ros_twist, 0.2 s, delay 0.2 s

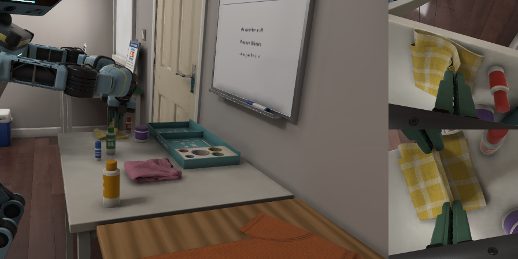R 536 21 841, -14 22 -97, 99 10 -12, 3. L 521 110 844, -6 -32 -94, 99 10 -10, 4. Base. Camera 419 -1487 1248, 28 92 -26, 96 -27 7

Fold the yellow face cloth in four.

right_twist: {linear: {x: 0.022, y: 0.005, z: -0.055}, angular: {x: 0.00, y: 0.00, z: 0.00}}
right_gripper: {position: 0.000}
left_twist: {linear: {x: 0.026, y: 0.001, z: -0.063}, angular: {x: 0.00, y: 0.00, z: 0.00}}
left_gripper: {position: 0.006}
cmd_vel: {linear: {x: 0.000, y: 0.000}, angular: {z: 0.00}}
